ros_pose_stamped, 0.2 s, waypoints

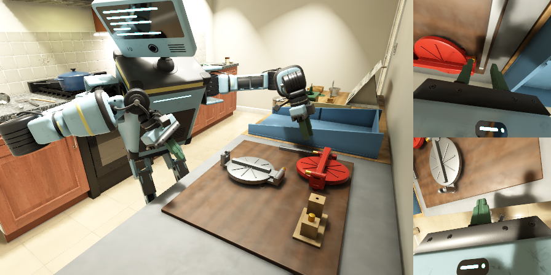R 460 -123 114, 25 45 -86, 37 -86 -34, 0. L 568 368 99, 35 13 -93, -35 94 -1, 40. Base. Camera 1063 -402 452, -78 49 -39, 54 84 -3
right_pose: {position: {x: 0.4596, y: -0.1235, z: 0.1141}, orientation: {x: -0.951, y: -0.161, z: -0.167, w: 0.206}}
right_gripper: {position: 0.0000}
left_pose: {position: {x: 0.5683, y: 0.3676, z: 0.0989}, orientation: {x: -0.177, y: 0.965, z: 0.032, w: 0.188}}
left_gripper: {position: 0.0395}
base: {forward: 0.0000, left: 0.0000, turn_left: 0.000}

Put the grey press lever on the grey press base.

right_pose: {position: {x: 0.4602, y: -0.1230, z: 0.1138}, orientation: {x: -0.951, y: -0.162, z: -0.165, w: 0.206}}
left_pose: {position: {x: 0.5673, y: 0.3719, z: 0.0842}, orientation: {x: -0.197, y: 0.961, z: 0.038, w: 0.188}}
